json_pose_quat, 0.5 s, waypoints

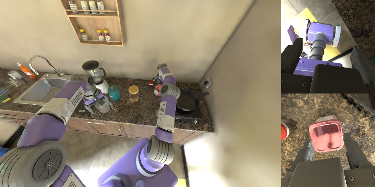R 438 -648 168, 0 -16 -99, -100 2 0, 60. L 428 -38 360, 0 0 -100, 0 -100 0, 94. Camera 29 -47 875, 49 -39 -78, -63 -78 0
{"right": {"position": [0.438, -0.648, 0.168], "rotation": [0.057, 0.699, -0.711, 0.056], "gripper": 0.060}, "left": {"position": [0.428, -0.038, 0.360], "rotation": [0.000, 1.000, 0.000, 0.000], "gripper": 0.094}}

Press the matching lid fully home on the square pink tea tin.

{"right": {"position": [0.404, -0.610, 0.219], "gripper": 0.094}}
